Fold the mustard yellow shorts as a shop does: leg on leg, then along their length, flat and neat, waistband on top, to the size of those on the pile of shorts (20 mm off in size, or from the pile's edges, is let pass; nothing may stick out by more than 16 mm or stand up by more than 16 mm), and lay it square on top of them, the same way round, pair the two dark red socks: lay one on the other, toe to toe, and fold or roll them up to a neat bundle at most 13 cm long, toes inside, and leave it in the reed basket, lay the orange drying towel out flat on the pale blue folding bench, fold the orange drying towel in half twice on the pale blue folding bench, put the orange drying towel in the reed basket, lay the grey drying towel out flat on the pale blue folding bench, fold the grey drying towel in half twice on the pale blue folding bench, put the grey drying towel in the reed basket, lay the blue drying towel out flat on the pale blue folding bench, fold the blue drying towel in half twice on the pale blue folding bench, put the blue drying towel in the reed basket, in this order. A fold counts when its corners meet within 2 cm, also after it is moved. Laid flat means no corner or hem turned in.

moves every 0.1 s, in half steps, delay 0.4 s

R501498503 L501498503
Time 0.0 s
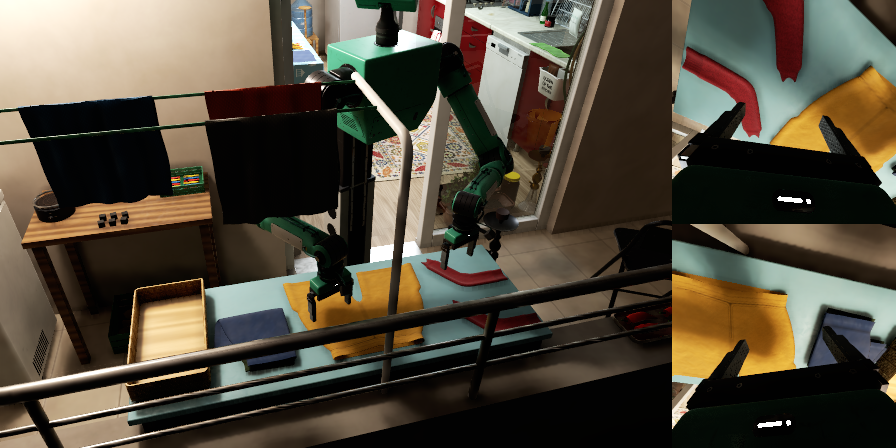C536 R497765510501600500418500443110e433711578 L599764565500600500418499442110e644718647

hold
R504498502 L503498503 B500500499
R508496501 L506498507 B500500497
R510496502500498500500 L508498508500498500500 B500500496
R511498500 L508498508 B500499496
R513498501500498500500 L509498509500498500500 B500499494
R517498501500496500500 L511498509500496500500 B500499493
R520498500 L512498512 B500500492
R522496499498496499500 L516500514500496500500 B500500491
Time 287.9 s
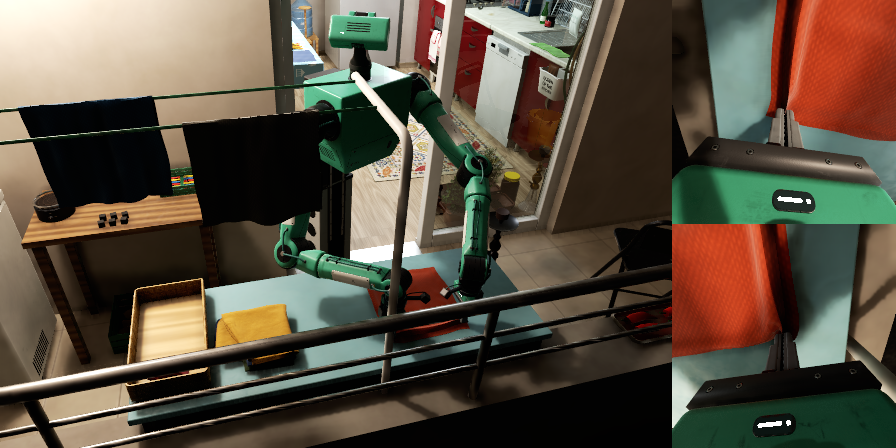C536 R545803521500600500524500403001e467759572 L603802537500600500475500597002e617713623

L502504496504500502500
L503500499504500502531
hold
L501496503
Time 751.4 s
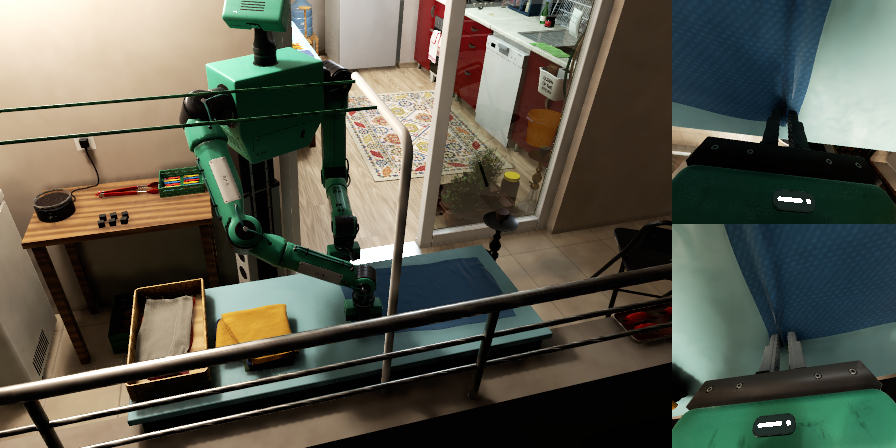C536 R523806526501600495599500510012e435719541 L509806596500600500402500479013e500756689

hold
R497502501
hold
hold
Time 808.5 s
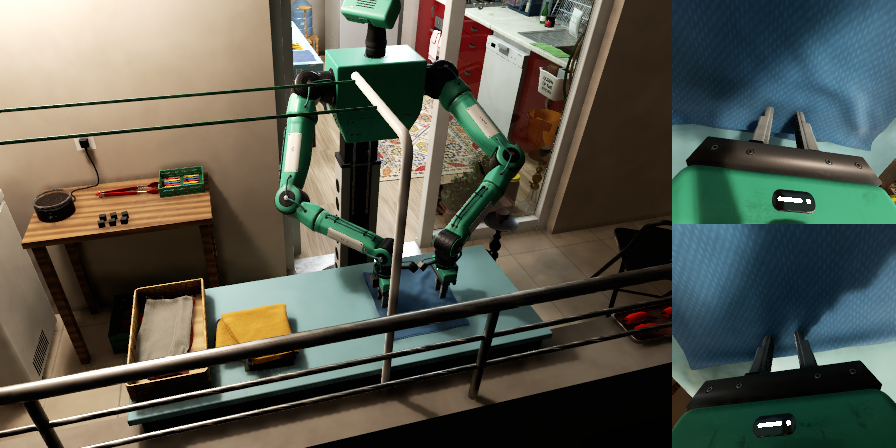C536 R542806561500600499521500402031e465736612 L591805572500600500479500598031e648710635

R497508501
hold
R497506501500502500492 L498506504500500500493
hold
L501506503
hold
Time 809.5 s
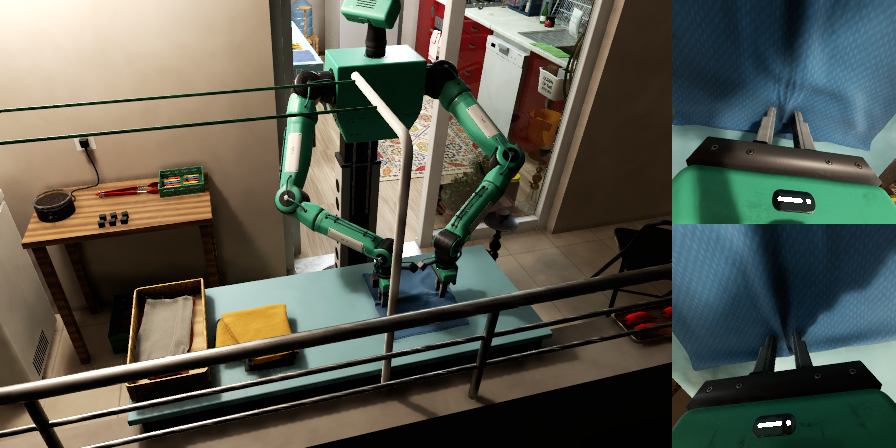C536 R542806561500600500521500402024e465736612 L591805572500600500479500598024e648710635

R499508502500500500494 L501508503502500501493
hold
L500506504
R497506503
R497506503500500500494 L501508503501500498495
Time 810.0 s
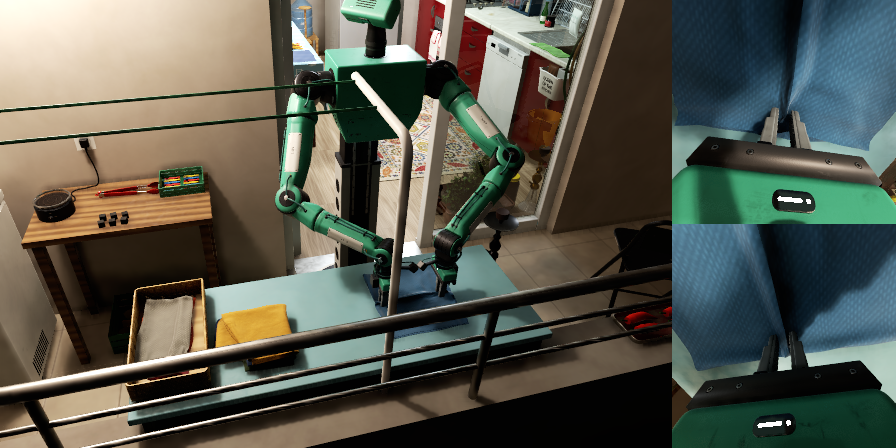C536 R542806561500600500521500402011e465736612 L591805572500600499479501598011e648710635

R497508501500500500494 L501508503501500498495
L500506504
hold
R499506502
L501508503500500500490
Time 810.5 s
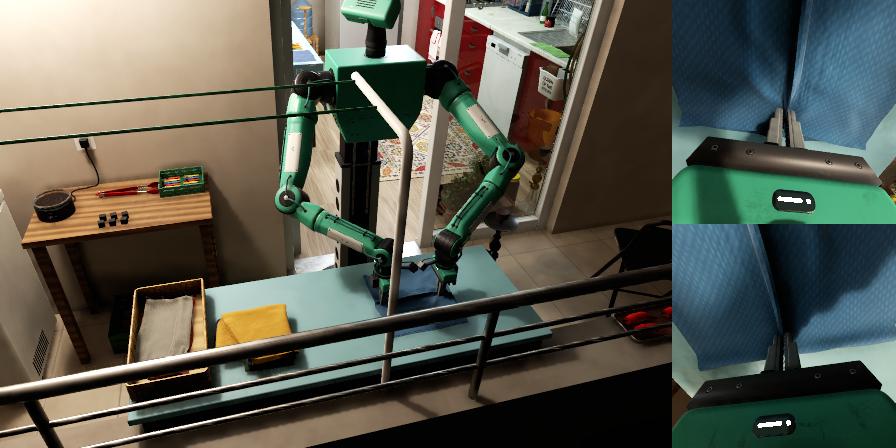C536 R542806561500600500521500402003e464736612 L591805572500600500479500598006e648710635

hold
hold
R497508501 L502506505
hold
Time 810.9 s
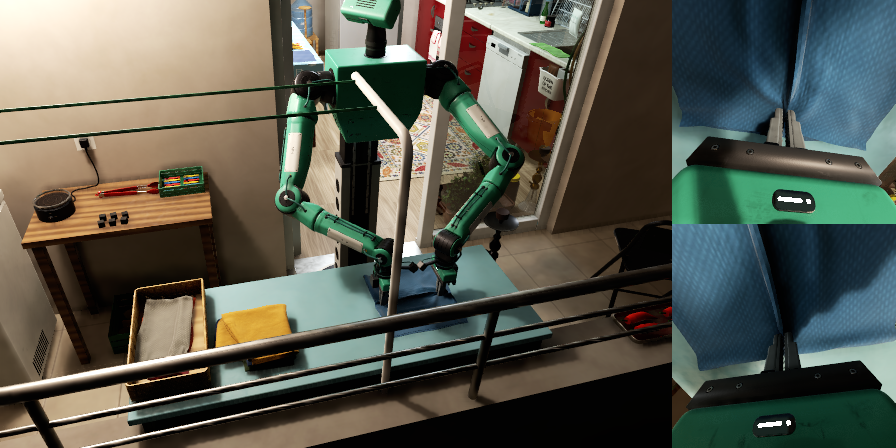C536 R542806561500600500521500402003e465736612 L591805572500600500479500598004e648710635

hold
L501508503
R497506501
hold
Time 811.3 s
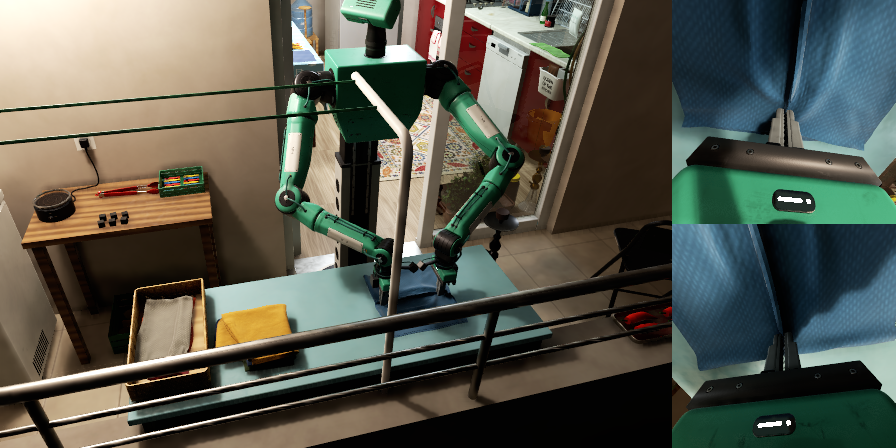C536 R542806561500600500521500402003e465736612 L591805572500600499479501598002e648710635

hold
R499508502
hold
L503506503
hold
L501508503
R497506503
hold
hold
R497508501 L503506503
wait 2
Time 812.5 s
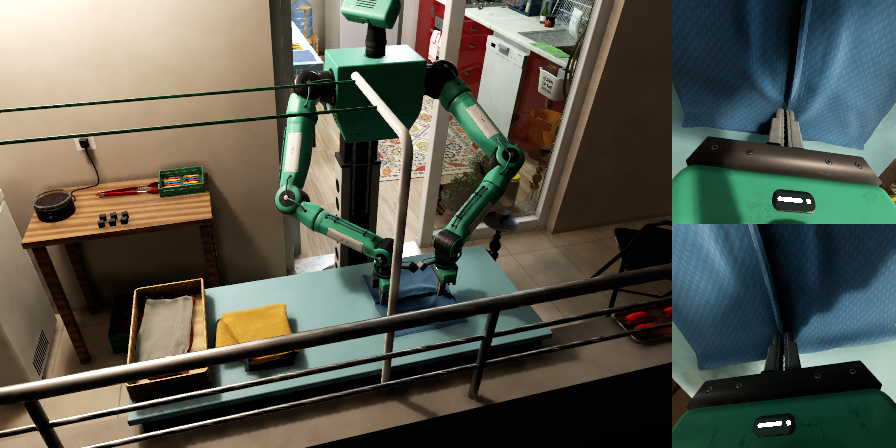C536 R542806561500600499521499402003e465736612 L591805572500600500479500598002e648710635

hold
L501508503
R497506501
hold
R497508501
hold
L503506503
hold
hold
L501508503
R497506501
hold
R497508501
hold
L503506503
hold
hold
L501508503
R497506501
hold
R497508501
hold
L503506503
hold
hold
L501508503
R497506501
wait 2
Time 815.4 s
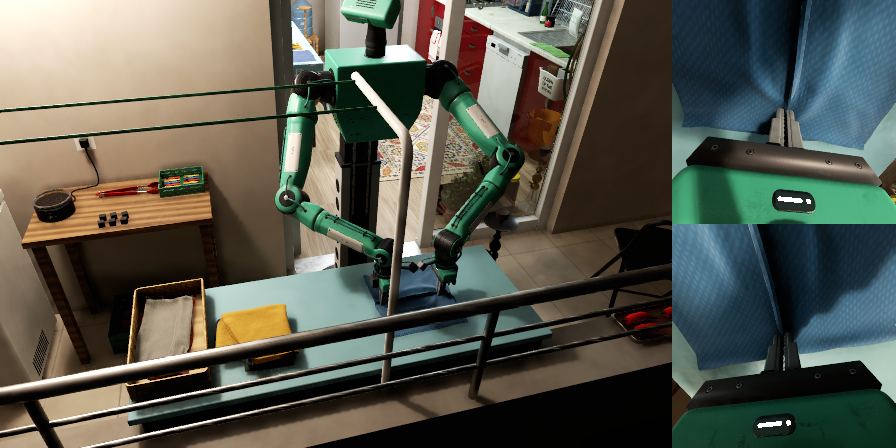C536 R542806561500600500521500402003e465736612 L591805572500600500479500598002e648710635

R497498503 L503500503
R497488503 L505490504
R499474502497500501500 L505474504498498499500
R499460502496500500500 L502462505496498498500
R497458503496500500500 L503458503495500498500
R497460503 L500458500
R497462501497500501500 L500460500498500499500
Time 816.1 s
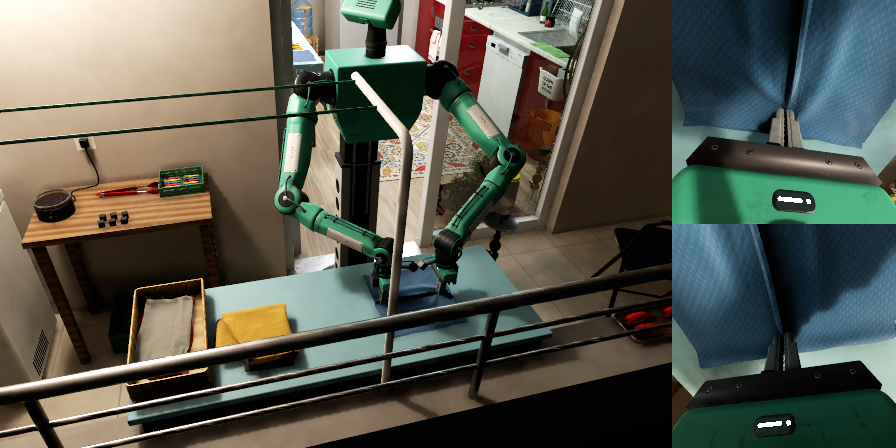C536 R542805561500600500521500402003e464736612 L591804572500600500479500598002e648710635

R497464501 L501464503498500499500
R497472501498502499500 L501472503
R499482502 L501482503498500499500
R497490501497500501500 L501490503
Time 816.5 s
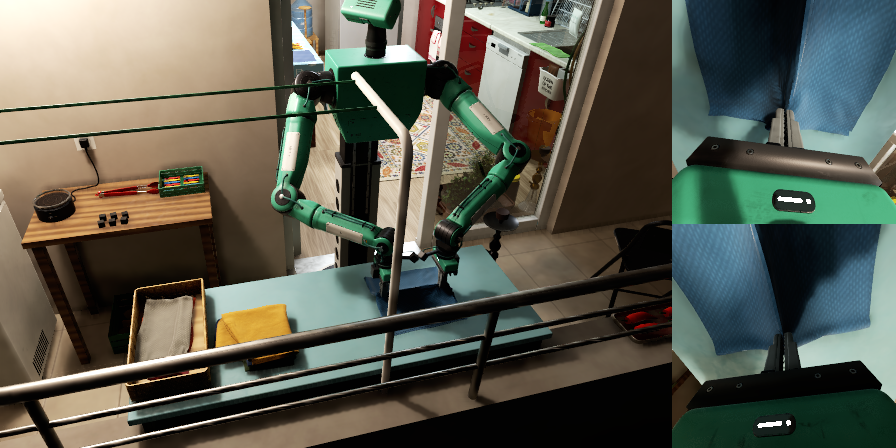C536 R542796561501600497521497402003e461734611 L591795573501600497479503598002e652706635

R497496501
hold
hold
hold
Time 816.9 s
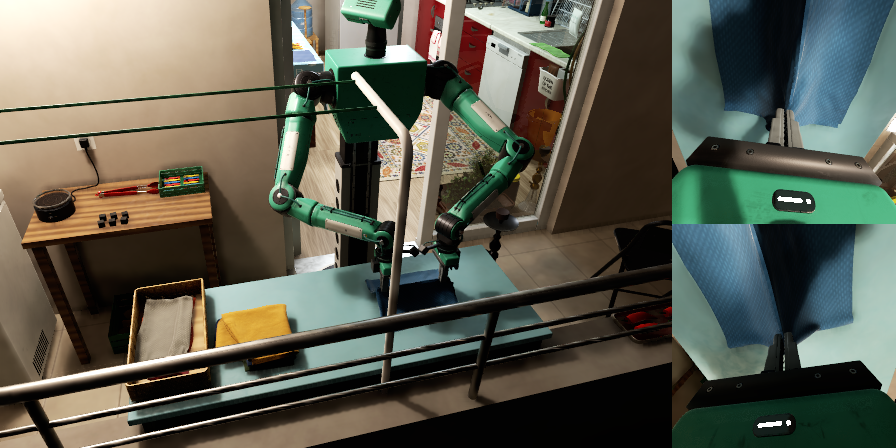C536 R542791561501600495521495402003e460733610 L591790573501600495479505598002e655703636

R497488503 L499488502499498497500
R497476503498500499500 L499476502496498498500
R497464503496500498500 L499464502496500498500e509478495
R498456505496500500500 L498454504495500498500
R497452507496500500500 L498452505495500498500
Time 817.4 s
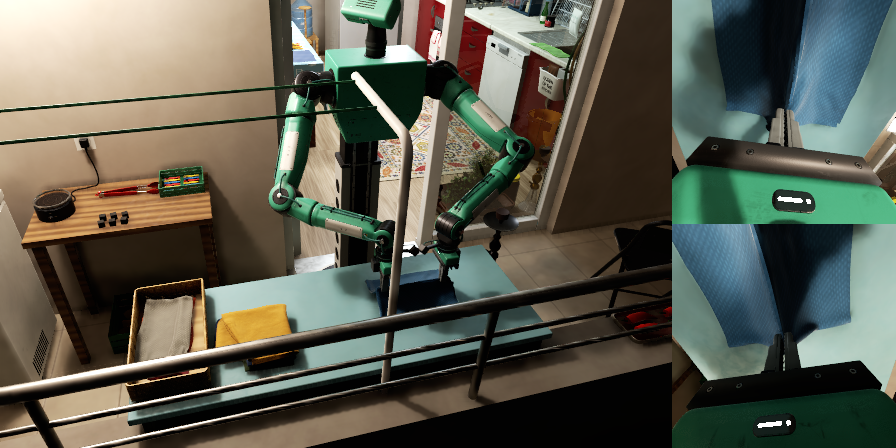C536 R542790561501600495521495402003e460733610 L591790573501600495479505598002e655703636

R499452508496500498500 L499452508496500498500
R498454510496500498500 L498452510496500498500
R496454514496500500500 L497454512496500498500
R495454515496500500500 L496454514496500498500
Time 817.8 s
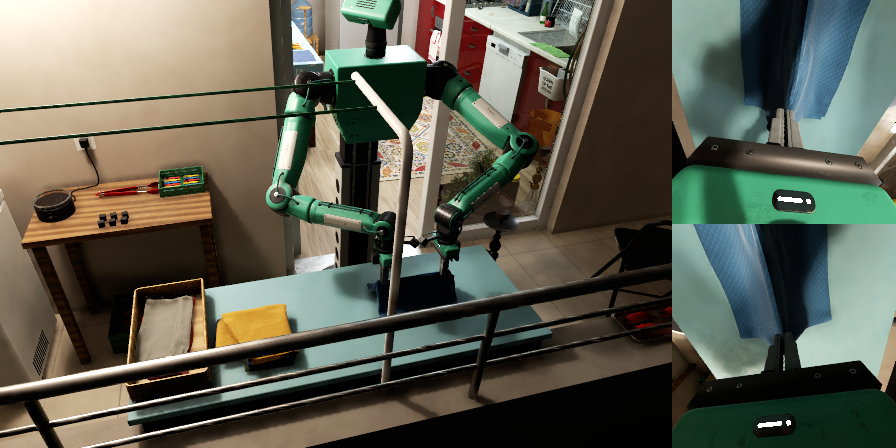C536 R542782561501600492521492403003e458732609 L591782573502600491479509597002e657699635

R496456514496500500500 L497456516496500498500
R498466510 L499466513496500498500
R499478508498500499500 L499478508
hold
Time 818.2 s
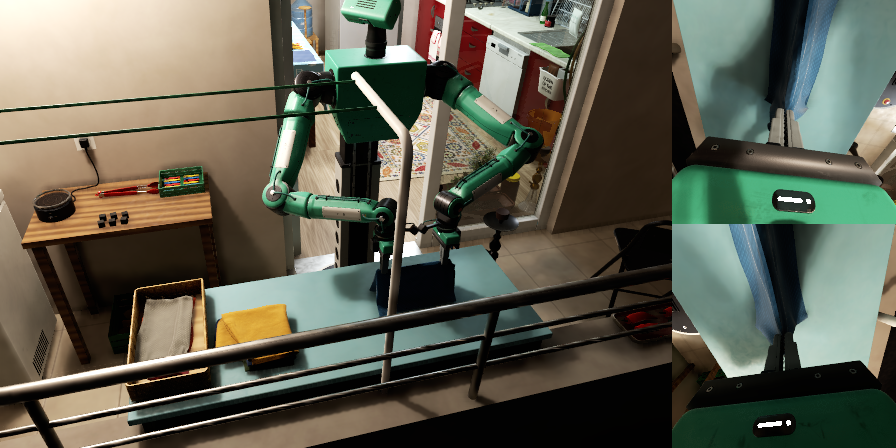C536 R541772564502599489521489403003e455730608 L590772575503599489479512597002e660695636

L498496504
hold
R499498502
hold
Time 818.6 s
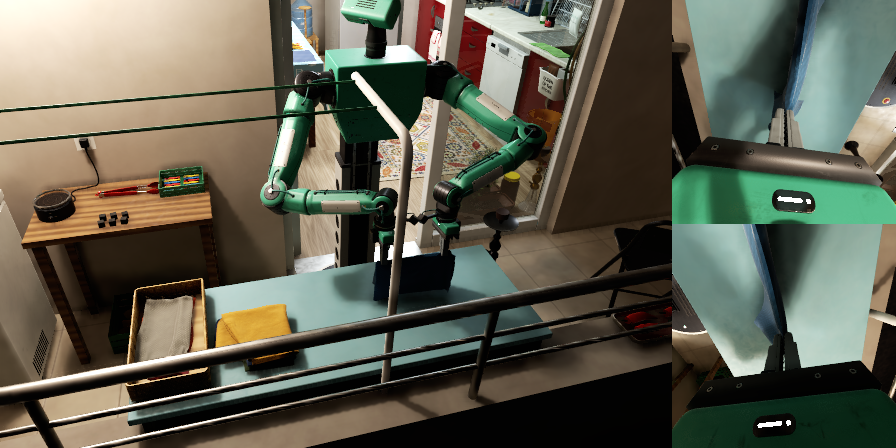C536 R541766565503599487521487403003e454728607 L590765577504599487479514597002e662692637

hold
hold
hold
hold
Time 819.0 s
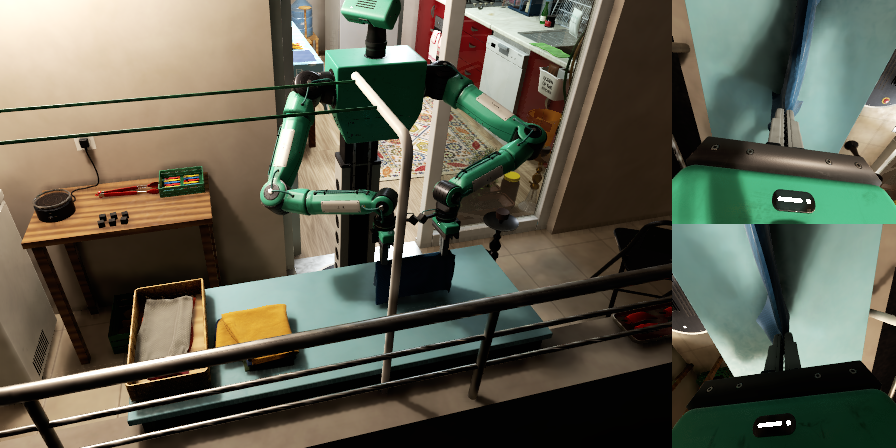C536 R541766565503599487521487403003e453728607 L590765577504599487479514597002e663691637

hold
hold
hold
hold
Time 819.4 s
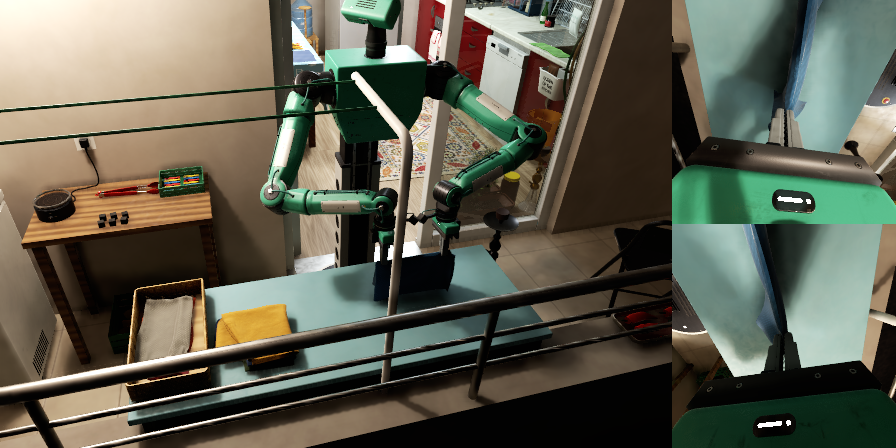C536 R541766565503599487521487403003e453728607 L590765577504599487479514597002e663691637

hold
hold
hold
hold
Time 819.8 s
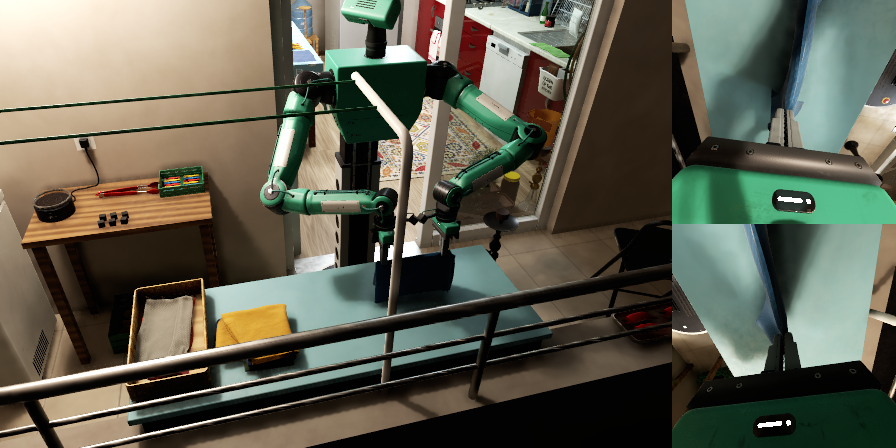C536 R541766565503599487521487403003e454728607 L590765577504599487479514597002e662691637

hold
hold
hold
hold
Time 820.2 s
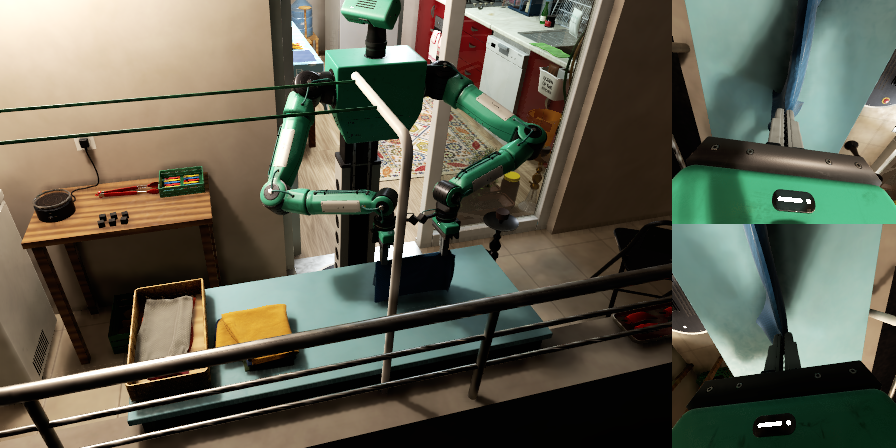C536 R541766565503599487521487403003e454728607 L590765577504599487479514597002e662692637

hold
hold
hold
hold
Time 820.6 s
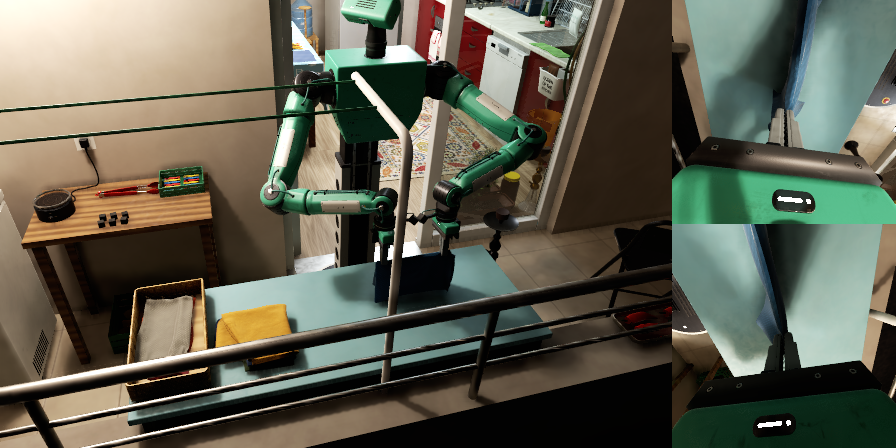C536 R541766565503599487521487403003e454728607 L590765577504599487479514597002e662692637

hold
hold
hold
hold
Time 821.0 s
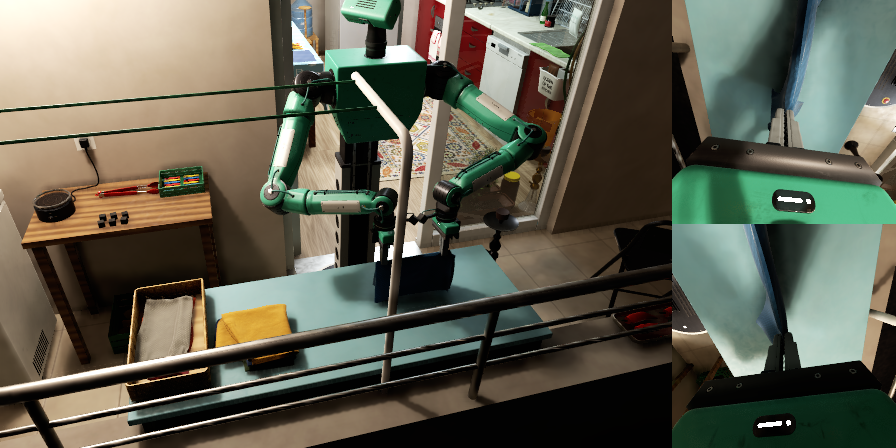C536 R541766565503599487521487403003e454728607 L590765577504599487479514597002e662692637

hold
hold
hold
hold
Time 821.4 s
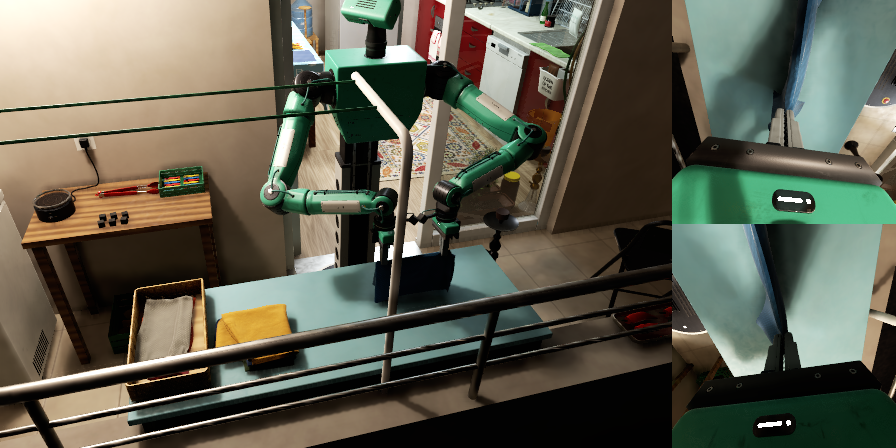C536 R541766565503599487521487403003e454728607 L590765577504599487479514597002e662692637

hold
R498488510497500501500 L499490508497500501500
R496480518496500500500 L497480516496500500500
R493478530 L494476528496500500500e512488508
R490480542496500498500 L491480540496500500500e514486508
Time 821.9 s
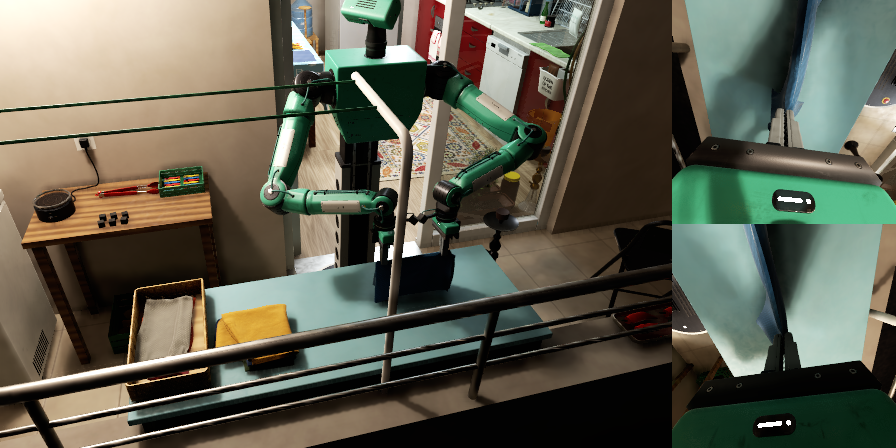C536 R541766565503599487521487403003e454728607 L590765577504599487479514597002e662692637

R488484547494500499500 L490486546496500500500e512498512
R487490549494500499500 L490492548494500499500e513504515
R490496548496500500500 L490494548495500498500
R489498550496500500500 L489496550496500498500
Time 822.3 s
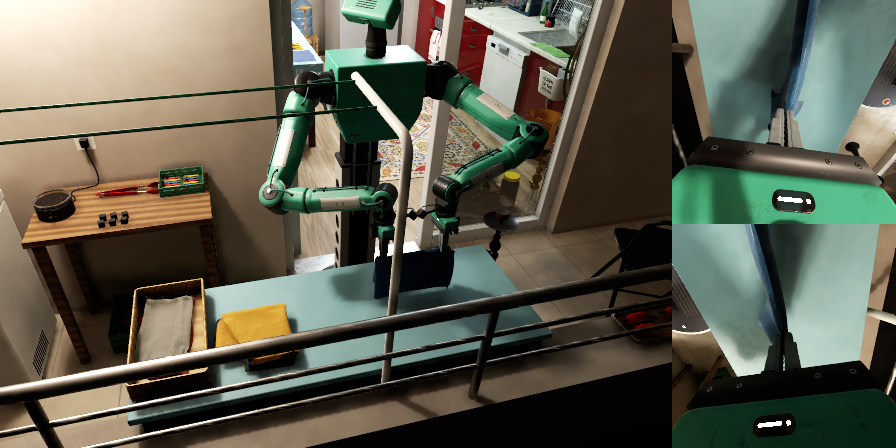C536 R540763569503599485521485403003e452728608 L589762580503599484479516596002e664690638

R487498549496500498500 L489498550496500498500
R489498550496500498500 L489498550496500498500
R490498548496500500500 L489498550496500498500
R487498549496500500500 L490498548494500499500
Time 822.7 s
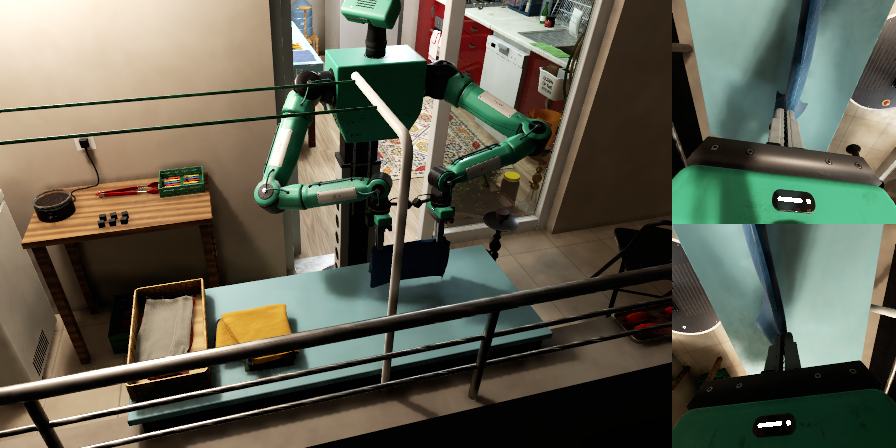C536 R538761579504598481521480404003e448730611 L587760590504598480479520596002e667690641

R487498549496500500500 L490498548494500499500
R489498550496500498500 L489498550496500498500
R489500550496500498500 L489500550496500498500
R487500549496500500500 L490502548496500498500e499508502
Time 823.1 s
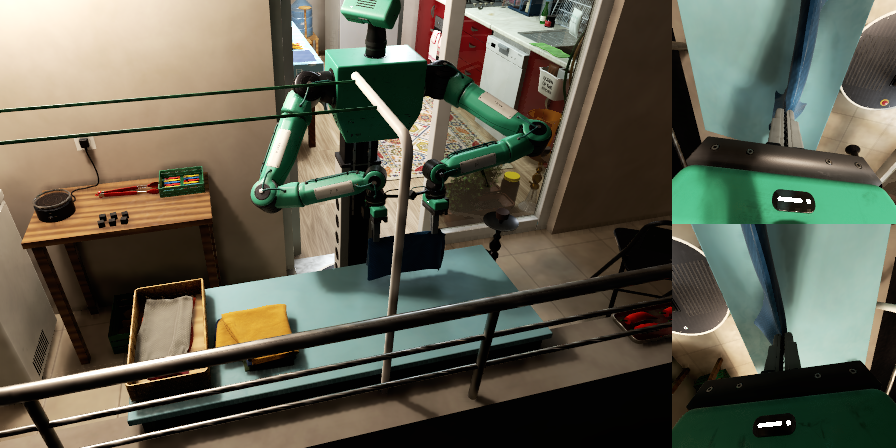C536 R536761589505597477520477405003e444732615 L585760601505597477479523595002e669692644

R487502549494500499500 L490502548495500498500e497510501
R490504548 L489502550495500498500e495516502
R490506548496500500500 L489504550496500498500e494520504
R489506550494500499500 L490506548496500500500e494518504
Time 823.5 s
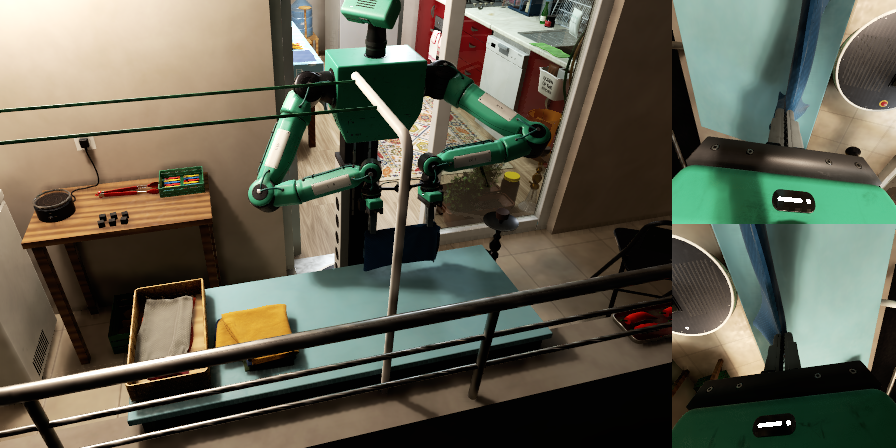C536 R533761600506596474520474406003e441734619 L583760611505596473480527594002e670694645

R487506549 L489508550496500500500
R488508547498500499500 L489508550496500498500
R490512548496500498500 L490512548496500498500
R489514545 L491514544496500498500
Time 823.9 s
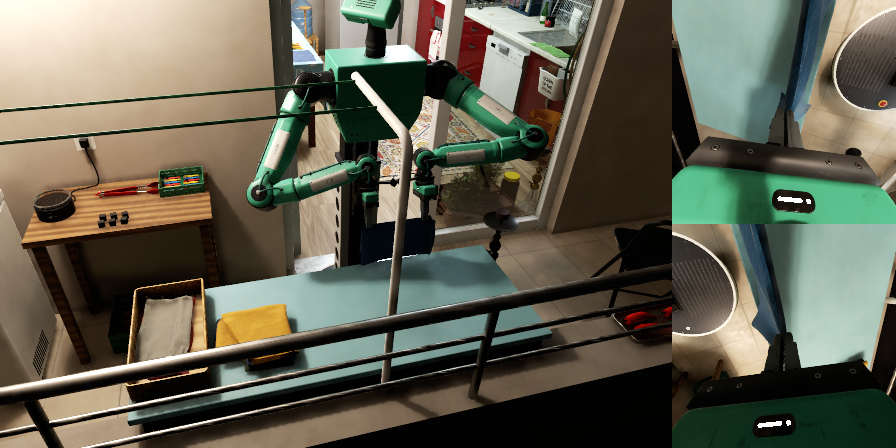C536 R531762610506595470520470407003e439737623 L580761622506595470480531593002e669698646

R492510534 L494512534
R496508520 L495508522
R498504510
hold
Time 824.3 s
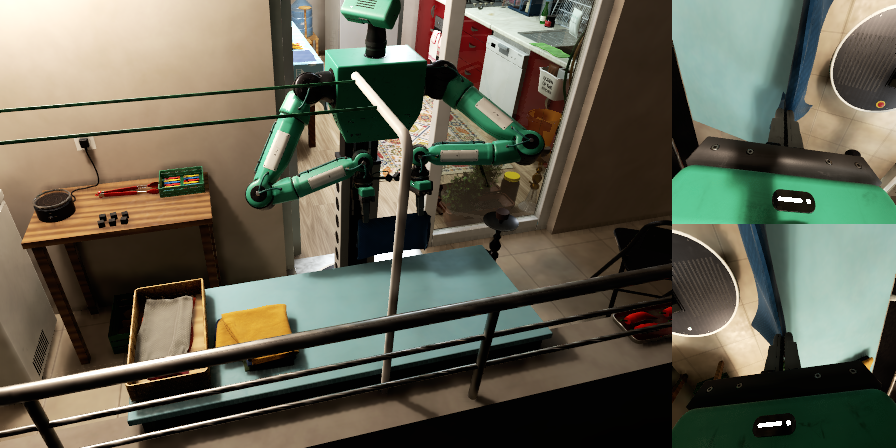C536 R529764621507594467520467408003e436739628 L578764632506594467480533592002e667703647

hold
hold
hold
hold
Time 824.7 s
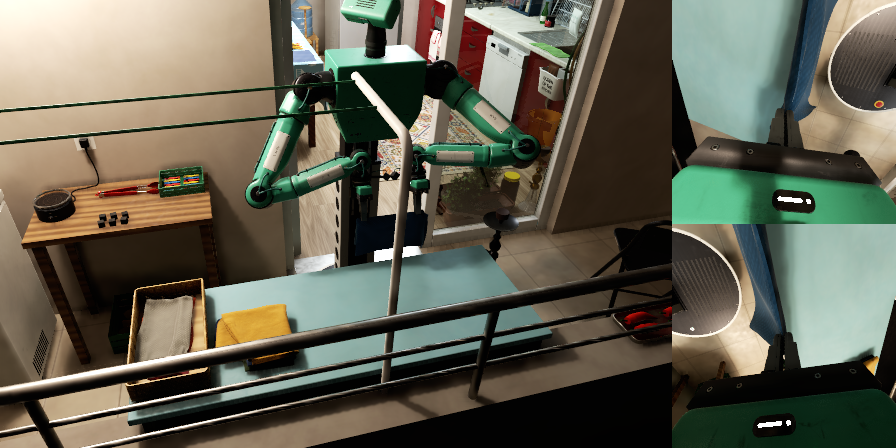C536 R528766626507594467520466408003e435741631 L577766637507594466480534592002e665707648

hold
R497500501
hold
hold
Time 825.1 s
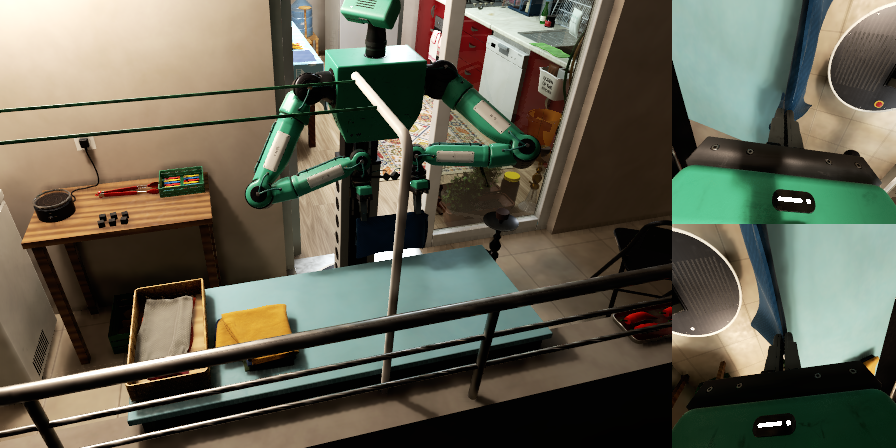C536 R528766626507594467520466408003e436741631 L577766637507594466480534592002e665707648

hold
hold
hold
hold
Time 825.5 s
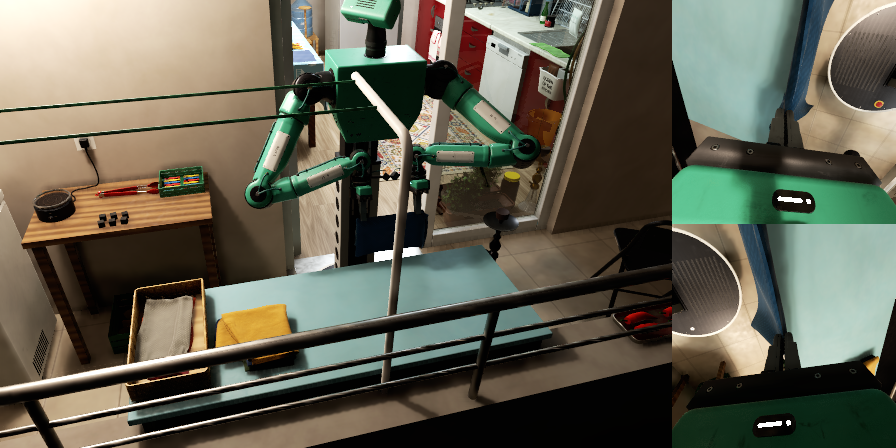C536 R528766626507594467520466408003e435741631 L577766637507594466480534592002e665707648

hold
hold
hold
hold
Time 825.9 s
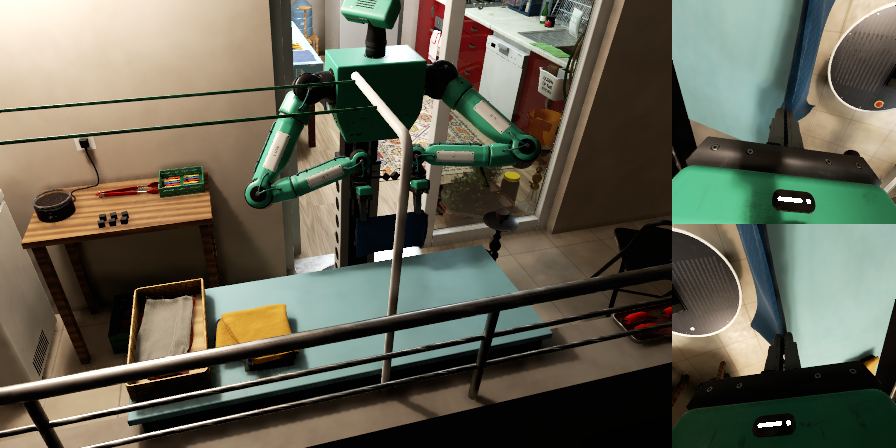C536 R528766626507594467520466408003e435741631 L577766637507594466480534592002e665707648

hold
hold
hold
hold
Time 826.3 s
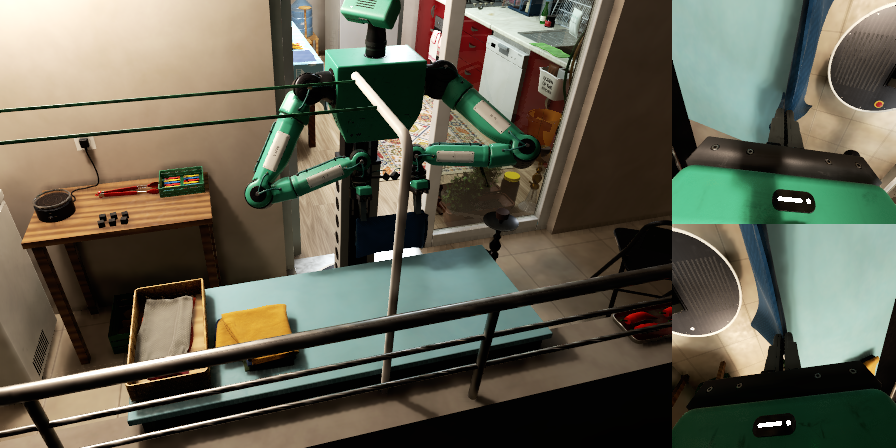C536 R528766626507594467520466408003e435741631 L577766637507594466480534592002e665707648

hold
hold
hold
hold
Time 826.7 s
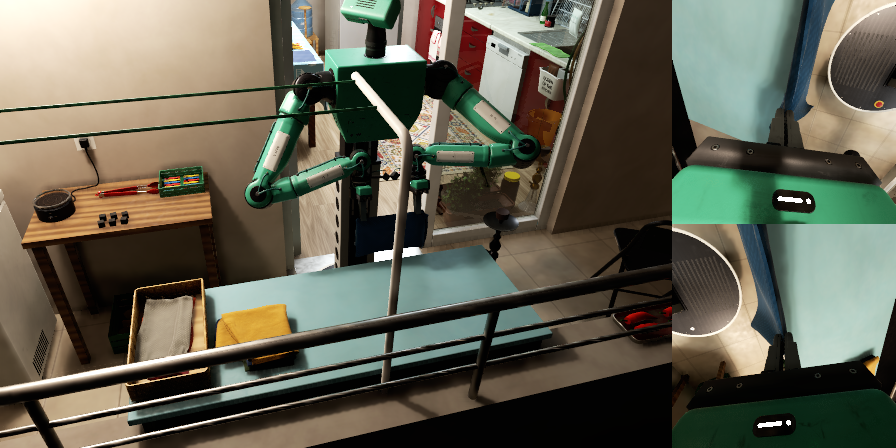C536 R528766626507594467520466408003e435741631 L577766637507594466480534592002e665707648

hold
hold
hold
hold
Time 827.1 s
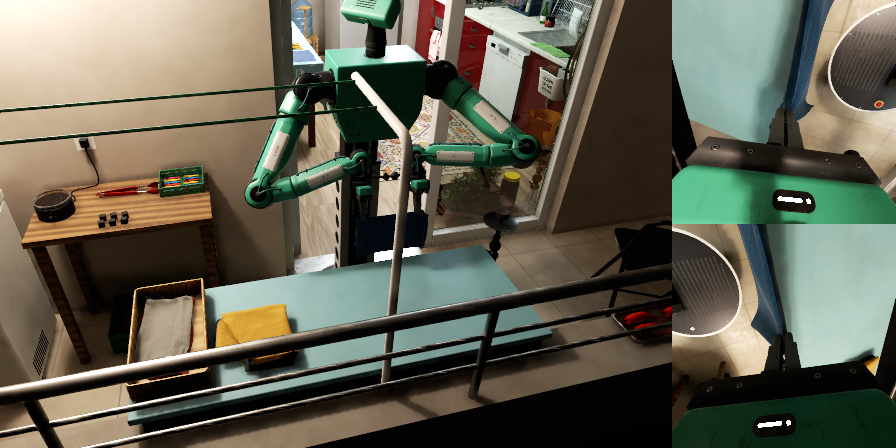C536 R528766626507594467520466408003e435741631 L577766637507594466480534592002e665707648

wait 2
R500508504497500501500 L499508506498500499500
R499520506 L499520508
R499532506 L499532506
R498540504 L501538503501500498500
R499542497502500501500 L501542498503500499500e498506504
R501538492506500501500 L501538492506500501500
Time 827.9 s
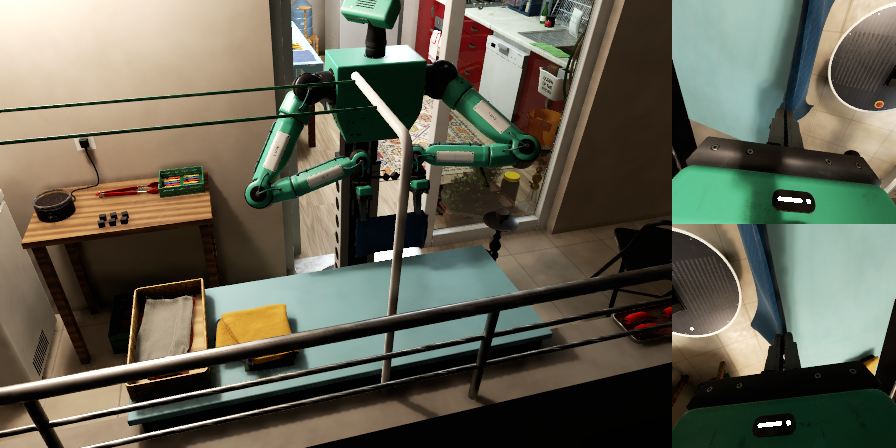C536 R528767626507594467520466408003e435741631 L577767637507594466480535592002e665707648

R504528482512500503500 L505528483512500503500
R506514472516500503500 L508514473518500504500
R508502466518500504500 L509504465518500504500
R508498462515500505500 L510500463516500503500
